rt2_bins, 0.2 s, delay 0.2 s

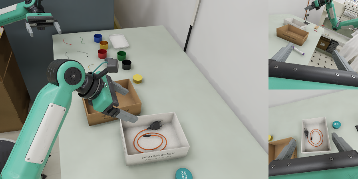R 661 -384 988, 73 -14 -66, -19 -98 0, 100. L 524 189 950, 6 -98 -16, -99 -9 15, 110. Camera 459 -767 1457, 36 63 -69, 89 -44 6

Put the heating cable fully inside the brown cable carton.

0 141 128 103 129 138 119 23 128 128 128 128 128 128 0
